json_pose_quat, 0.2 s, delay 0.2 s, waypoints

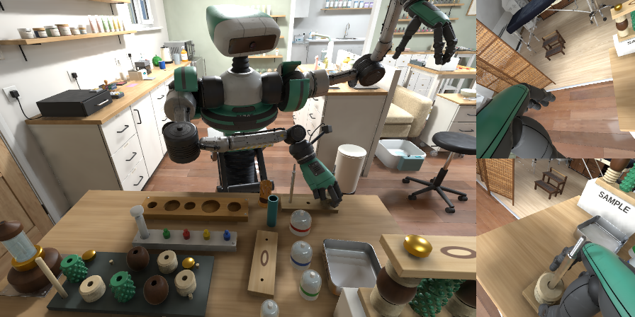R 435 204 50, -8 33 -94, 98 19 -2, 50, tips 15 14 125, 24 79 126, 7 79 126, -10 41 62, -22 40 57. L 342 448 431, 0 0 -100, -95 -30 0, 96, tips 15 12 123, 21 -106 124, 4 -106 125, -13 -107 122, -28 -104 102. Base. Camera 949 -157 530, -85 13 -51, 17 99 -2
{"right": {"position": [0.435, 0.204, 0.050], "rotation": [0.135, -0.628, -0.759, -0.102], "gripper": 0.050, "thumb": [0.015, 0.014, 0.125], "index": [0.024, 0.079, 0.126], "middle": [0.007, 0.079, 0.126], "ring": [-0.010, 0.041, 0.062], "little": [-0.022, 0.040, 0.057]}, "left": {"position": [0.342, 0.448, 0.431], "rotation": [0.001, -0.805, 0.593, 0.001], "gripper": 0.096, "thumb": [0.015, 0.012, 0.123], "index": [0.021, -0.106, 0.124], "middle": [0.004, -0.106, 0.125], "ring": [-0.013, -0.107, 0.122], "little": [-0.028, -0.104, 0.102]}, "base": [0.000, 0.000, 0.000]}

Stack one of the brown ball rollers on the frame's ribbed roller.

{"right": {"position": [0.435, 0.203, 0.089], "index": [0.024, 0.080, 0.126], "ring": [-0.010, 0.041, 0.064], "little": [-0.021, 0.040, 0.059]}, "left": {"position": [0.342, 0.447, 0.431], "rotation": [0.001, -0.801, 0.598, -0.002]}}
